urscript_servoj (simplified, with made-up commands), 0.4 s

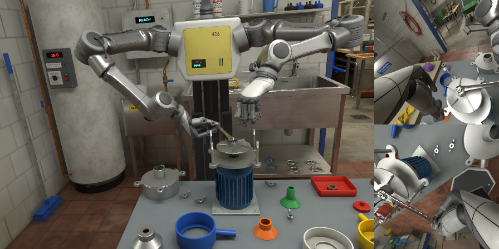R joints 82 50 -122 114 7 16 -126, 451 30 243, -24 97 -1, -7 -2 -100, 0, tips 18 44 133, 18 55 134, 7 49 68, -12 47 60. L joints 70 63 -77 120 61 -47 37, 622 135 307, 0 0 -100, -71 71 0, 11, tips 17 -32 122, 18 -70 124, 7 -47 80, -11 -44 71. Torso joints 824. Base. Camera 1456 42 602, -94 -12 -32, -10 99 -7
right: servoj([1.4391, 0.8656, -2.1341, 1.9855, 0.1179, 0.2813, -2.2071])
right: rq_move(255)
right: set_thumb([0.018, 0.044, 0.133])
right: set_index([0.018, 0.055, 0.134])
right: set_middle([0.007, 0.049, 0.068])
right: set_ring([-0.012, 0.047, 0.060])
left: servoj([1.2303, 1.1082, -1.3476, 2.0984, 1.0702, -0.8217, 0.6438])
left: rq_move(228)
left: set_thumb([0.017, -0.032, 0.122])
left: set_index([0.018, -0.070, 0.124])
left: set_middle([0.007, -0.047, 0.080])
left: set_ring([-0.011, -0.044, 0.071])
set_torso([0.824])
set_base([0.000, 0.000, 0.0000])

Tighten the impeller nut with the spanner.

right: servoj([1.2505, 0.8519, -1.9318, 2.1484, 0.1196, -0.1481, -2.1116])
right: set_thumb([0.022, 0.075, 0.117])
right: set_index([0.024, 0.028, 0.119])
right: set_middle([0.007, 0.048, 0.068])
right: set_ring([-0.011, 0.046, 0.061])
left: servoj([1.2299, 1.1083, -1.3480, 2.0960, 1.0723, -0.8198, 0.6409])
left: rq_move(229)
left: set_thumb([0.016, -0.032, 0.122])
left: set_index([0.018, -0.071, 0.124])
set_base([0.000, 0.000, -0.0001])
